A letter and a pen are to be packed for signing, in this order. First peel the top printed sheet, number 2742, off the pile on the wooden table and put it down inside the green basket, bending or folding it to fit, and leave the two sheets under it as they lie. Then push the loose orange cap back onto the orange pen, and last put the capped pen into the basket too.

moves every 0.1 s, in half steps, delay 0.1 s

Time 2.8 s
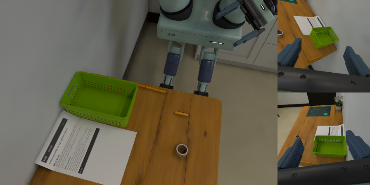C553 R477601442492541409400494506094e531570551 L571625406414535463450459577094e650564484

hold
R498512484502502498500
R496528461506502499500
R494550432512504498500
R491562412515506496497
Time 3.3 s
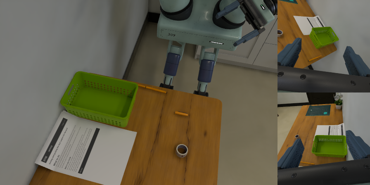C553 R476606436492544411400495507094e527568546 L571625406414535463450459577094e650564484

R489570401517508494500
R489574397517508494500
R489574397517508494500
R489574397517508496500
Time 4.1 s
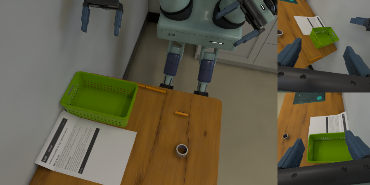C553 R472632400488563423401498515088e508562506 L571625406414535463450459576094e650564484

R492546432513504496500
R493542438510506498500
R493540440509506497500
R492540442509506497500
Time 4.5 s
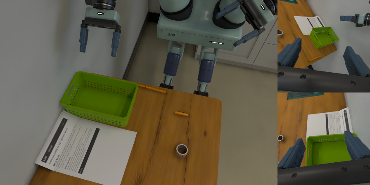C553 R471640388487569429402499518088e500566494 L571625406414535463450459577094e650564484

R492540442509504497500
R494548434512504498500
R492560418515506496497
R492568404517506496500
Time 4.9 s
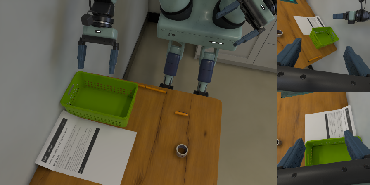C553 R470649376487574434402500520088e497572479 L571625406414535463450459577094e650564484

R489572399517508496500
R491566410515508496500
R492558422512506498500e525566399
R494540445510504498500e523550429
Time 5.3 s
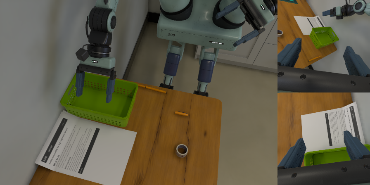C553 R468661360486581442403500525085e500584459 L571625406414535463450459576094e650564484

R499522469
hold
hold
hold
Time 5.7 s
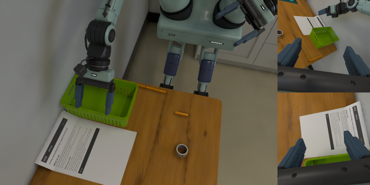C553 R468663356486582445403500525085e502587453 L571625406414535463450459577094e650564483

R496504497
R490526488502500500500
R479556477504500499500e502548460
R473584466506500499500e505576438
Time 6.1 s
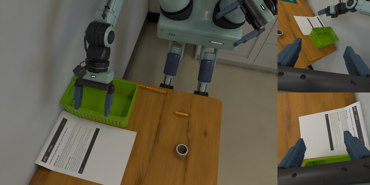C553 R467667354486583446403500525085e501591450 L571625406414535463450459577094e650564483

R468600457508500499500e502602432
R467610453509500497500e492622434
R464612456509502497500e484640443
R473604466e484626461
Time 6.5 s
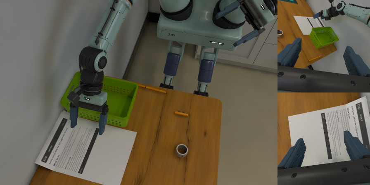C553 R461686346487586450403500525085e501611439 L571625406414535463450459577094e650564484

R483590479e488602474
R492570489500500500500e492572487
R497556495
R498536498
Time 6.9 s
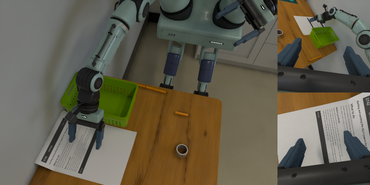C553 R459700343487587452403500526085e499627435 L571625406414535463450459577094e650564484

R500518500
hold
hold
hold
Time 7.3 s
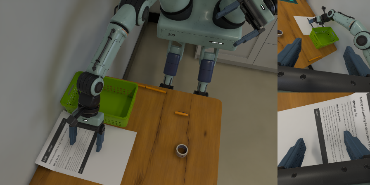C553 R459702344487586451403500526085e499628435 L571625406414535463450459577094e650564484

hold
R500504500
R500508500
R500512500
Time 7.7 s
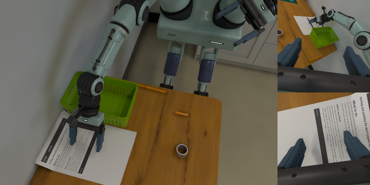C553 R459702343487586451403500526085e499628435 L571625406414535463450459577094e650564484

R500512500
R500512500
R500510500
R500510500
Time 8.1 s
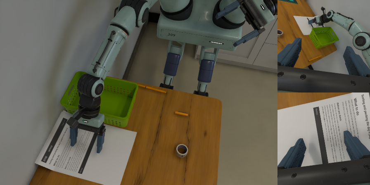C553 R459705343487587451403500526085e499630435 L571625406414535463450459577094e650564484

R498510500
R498512500
R500512500
R500512500
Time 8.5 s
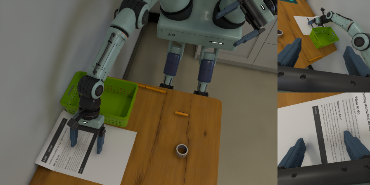C553 R458707343487587451403500526085e499632435 L571625406414535463450459577094e650564484

R500512500
R500512500
R500500500
hold
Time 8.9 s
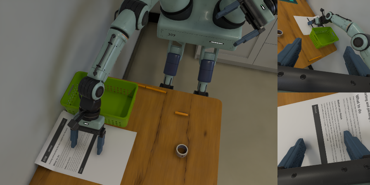C553 R459708343487586451403500526085e499632435 L571625406414535463450459577094e650564484

R500500500
hold
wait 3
R500502500
R500504500
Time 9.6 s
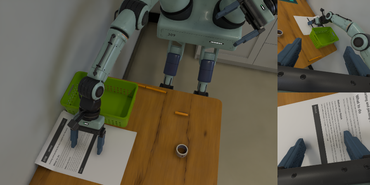C553 R459707343487586451403500526085e499632435 L571625406414535463450459577094e650564484

hold
R500506500500500500490
hold
hold
hold
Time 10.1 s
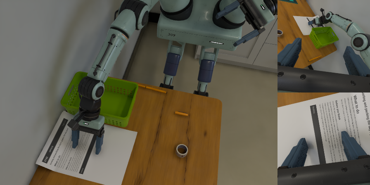C553 R458708343487586451403500526075e499632435 L571625406414535463450459577094e650564484

R500506500500500500490
hold
R502506500502500498497
hold
